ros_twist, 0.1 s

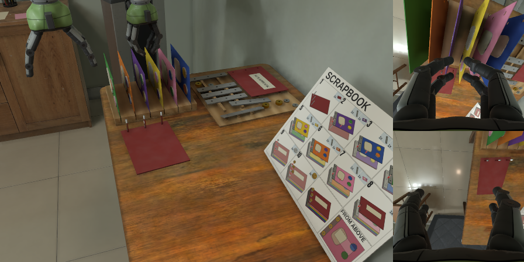R 544 -552 301, 0 0 -100, 26 96 0, 126, tips 18 -74 147, 18 74 147, -18 74 147, -18 -74 147. L 414 -248 219, -1 1 -100, 7 100 1, 18, tips 18 17 147, 18 -17 147, -18 -17 147, -18 17 147. Base. Camera 1350 -750 654, -64 49 -59, 61 79 0

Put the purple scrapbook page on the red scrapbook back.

right_twist: {linear: {x: 0.000, y: 0.000, z: 0.000}, angular: {x: 0.00, y: 0.00, z: 0.00}}
right_gripper: {position: 0.126}
right_thumb: {thumb_x: 0.000, thumb_y: 0.000, thumb_z: 0.000}
right_index: {index_x: 0.000, index_y: 0.000, index_z: 0.000}
right_middle: {middle_x: 0.000, middle_y: 0.000, middle_z: 0.000}
right_ring: {ring_x: 0.000, ring_y: 0.000, ring_z: 0.000}
left_twist: {linear: {x: -0.013, y: -0.102, z: -0.002}, angular: {x: -0.01, y: 0.00, z: -0.63}}
left_gripper: {position: 0.018}
left_thumb: {thumb_x: 0.000, thumb_y: 0.000, thumb_z: 0.000}
left_index: {index_x: 0.000, index_y: 0.000, index_z: 0.000}
left_middle: {middle_x: 0.000, middle_y: 0.000, middle_z: 0.000}
left_ring: {ring_x: 0.000, ring_y: 0.000, ring_z: 0.000}
cmd_vel: {linear: {x: 0.000, y: 0.000}, angular: {z: 0.00}}
